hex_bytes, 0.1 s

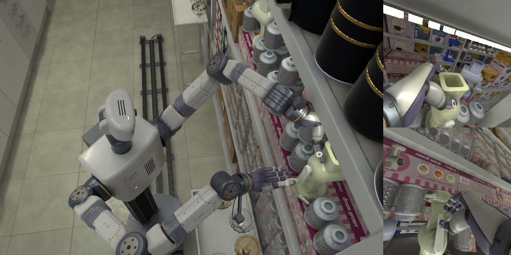R 274 874 366, 97 -23 0, 21 89 41, 30, tips 15 24 124, 21 68 125, 4 69 125, -12 68 122, -27 70 109. L 367 724 382, 26 55 -79, -97 15 -21, 66, tips 15 -7 124, 24 -90 126, 6 -86 125, -10 -40 66, -21 -39 59. Base. Camera 1085, -4 83 56, 100 5 0

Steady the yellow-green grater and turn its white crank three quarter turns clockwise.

800800800800800800C1480080F8008007F18008007F18008007E78007FF7ED800800800800800800800656800800800800800800800813800800800800800800800800800800
